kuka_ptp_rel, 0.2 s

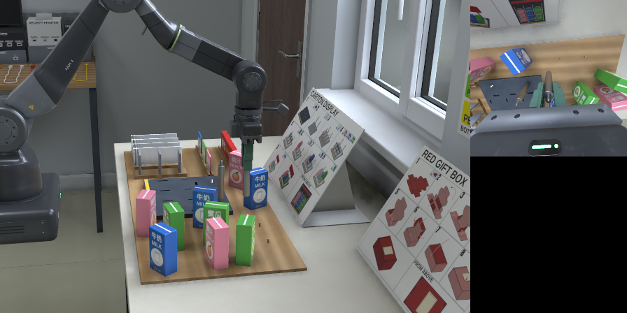R joints 3 48 68 0 64 -2, 648 -93 969, 0 0 -100, -1 -100 0, 17. Torso joints 492. Base. Camera 285 -1617 1575, 20 92 -35, 98 -20 2

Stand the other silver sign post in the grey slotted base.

PTP_REL {A1 -5.44, A2 -1.89, A3 3.68, A4 0.01, A5 -1.79, A6 5.44}
GRIP(8.0)
